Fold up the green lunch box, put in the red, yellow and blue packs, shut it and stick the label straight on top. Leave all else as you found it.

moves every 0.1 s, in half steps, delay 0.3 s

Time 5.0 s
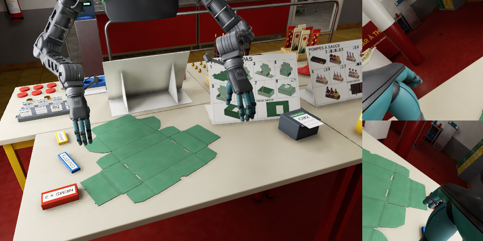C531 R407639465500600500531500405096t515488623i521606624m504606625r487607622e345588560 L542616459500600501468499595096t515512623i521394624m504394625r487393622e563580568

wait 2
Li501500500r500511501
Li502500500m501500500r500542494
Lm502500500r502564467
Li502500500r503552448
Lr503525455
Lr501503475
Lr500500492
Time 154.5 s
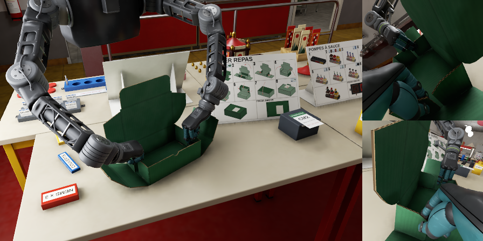C531 R450654441490591541580483558000t511544623i519557627m505556626r490533577e374584457 L504657473498600497577504563000t514462624i524451625m504450624r490456556e528561563

Rr500501502 Li493521490m500513494
Rr500502503
hold
hold
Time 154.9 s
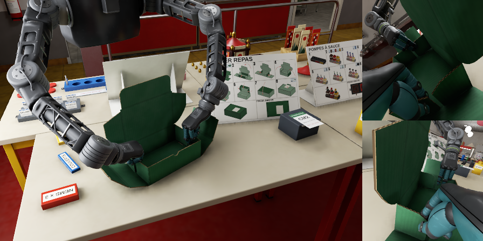C531 R450654441490591541580483558000t511544623i519557627m505556626r491530574e374584457 L504657473498600497577504563000t514462624i524451625m505450624r490456556e528561563

Lm497512494
L501508504t504478491i496513494m498507496
L500504503t501496499i499502499m500502499
L500502500500502500500t501502500i499498501m503499500
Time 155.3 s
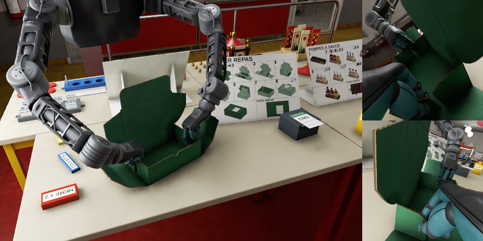C531 R450654441490591541580483558000t511545623i519557627m505556626r491531575e374584457 L504657473498600497577504563000t515462624i524451625m508450624r490456556e528561562

Lt500504500i497497501m501497500
L500486503t500507500i498491501m502490500r500501502
L501446504501498502500t500519500i499480500m502477500r500501505e515452506
L504408505t500515500i500481499m500481500r500501505e522424513
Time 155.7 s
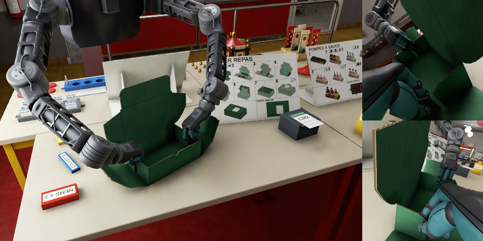C531 R450654441490591541580483558000t511545623i519557627m505556626r491531575e374584457 L504657473498600497578504563001t515464624i525449626m508449625r490456556e528561562

L506392508500498503500t500507500i500487499m498489500r500501505e526422528
L508398517i500494498m497499500r500501505
L516410528498502504500i500499499r500501504
L529432541496506505500r500501503
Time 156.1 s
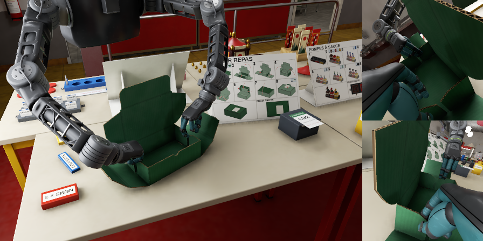C531 R450654441490591541580483558000t511544623i519557627m505556626r491531575e374584457 L505644473497600497577504564035t515480624i524432626m509428625r490458560e530553564

L549460558496512505500r500501502
L563482570498516504500
L573494575498518504500
L564498567498516504500
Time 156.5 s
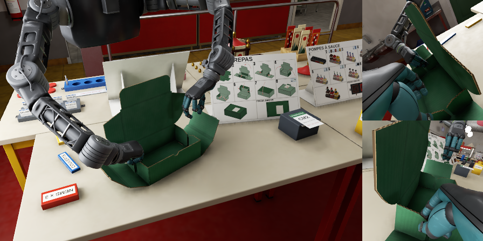C531 R450654441490591541580483558000t511544623i519557627m505556626r491531575e374584457 L509628480494600495578508562034t515478624i524429625m507429625r490459565e536542573

L538502539
L511502512
hold
L500500500
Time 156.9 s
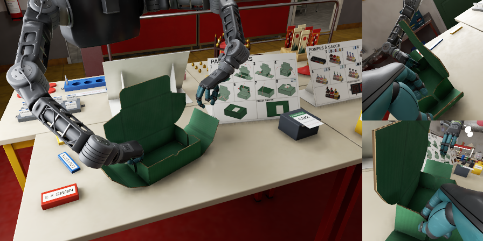C531 R450654441490591541580483558000t511545623i519557627m505556626r491531575e374584457 L522626493491599494584511553034t515478624i524429625m507429625r490460566e541544586

hold
hold
hold
L501500502
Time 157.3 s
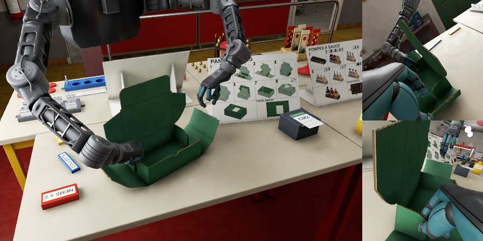C531 R450654441490591541580483558000t511545623i519557627m505556626r491531575e374584457 L522626494491599494585511552034t515478624i524429625m507429625r490460566e541544587

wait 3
L530514523500506503500t500510500i500489500m500489500
L556530543498510504500
L567550552498510504500t500509500
L553560543498506504500m500497500
L533566527498504504500
